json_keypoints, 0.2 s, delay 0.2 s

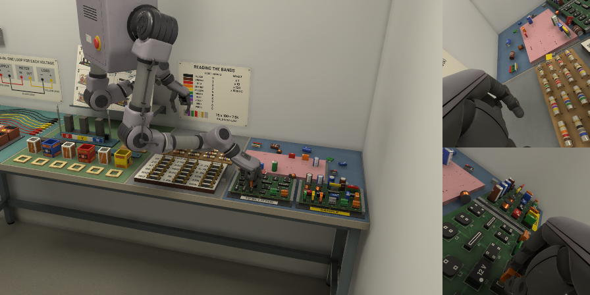R 365 -328 43, 13 -5 -99, 67 -73 12, 0, tips 15 39 123, 21 54 125, 5 54 125, -12 43 56, -28 40 51. L 372 216 157, 0 0 -100, -82 58 0, 23, tips 15 -20 124, 23 -72 126, 5 -43 74, -11 -40 66, -27 -38 59. Base. Camera -566 -1413 844, 53 74 -42, 82 -57 3
{"right": {"points": [349.8, -322.4, 161.8, 358.6, -321.2, 41.7, 372.0, -335.8, 44.2], "thumb": [15.0, 39.3, 123.5], "index": [21.1, 54.3, 125.1], "middle": [5.0, 54.1, 124.9], "ring": [-11.8, 42.6, 55.6], "little": [-27.7, 39.9, 50.7]}, "left": {"points": [372.0, 215.9, 277.0, 354.6, 228.1, 156.9, 389.7, 203.1, 157.0], "thumb": [14.6, -19.8, 123.9], "index": [22.8, -72.4, 125.6], "middle": [5.0, -43.5, 73.8], "ring": [-11.3, -40.0, 65.9], "little": [-27.0, -37.5, 59.2]}, "base": [0.0, 0.0, 0.000]}

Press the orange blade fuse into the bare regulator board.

{"right": {"points": [347.5, -321.2, 152.8, 356.3, -320.3, 32.7, 369.7, -335.0, 35.2], "thumb": [21.3, 76.6, 102.3], "index": [19.1, 28.7, 110.6], "middle": [5.0, 35.0, 113.0], "ring": [-11.6, 42.6, 55.6], "little": [-27.5, 40.0, 50.7]}, "left": {"points": [372.0, 215.8, 277.0, 354.4, 228.1, 157.0, 389.7, 203.1, 157.0], "thumb": [14.7, -19.7, 123.9], "index": [23.2, -72.4, 125.6], "middle": [5.0, -43.5, 73.9], "ring": [-11.5, -40.0, 66.0], "little": [-27.3, -37.5, 59.3]}, "base": [0.2, -0.2, 0.000]}
